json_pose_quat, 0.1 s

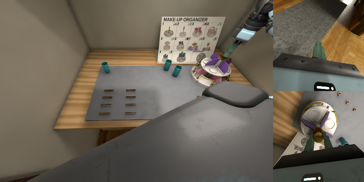R 381 -675 991, 0 0 -100, -38 93 0, 28. L -161 267 388, -82 0 -57, 0 100 0, 0. Base. Head -25 56. Camera 182 -30 1288, 51 -24 -83, -42 -91 0
{"right": {"position": [0.381, -0.675, 0.991], "rotation": [0.001, -0.191, 0.981, 0.000], "gripper": 0.028}, "left": {"position": [-0.161, 0.267, 0.388], "rotation": [0.463, -0.003, -0.886, 0.000], "gripper": 0.000}, "base": [0.000, 0.000, 0.000], "head": [-0.437, 0.977]}

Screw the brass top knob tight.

{"right": {"position": [0.381, -0.676, 0.991], "rotation": [0.002, -0.180, 0.984, -0.001], "gripper": 0.000}}
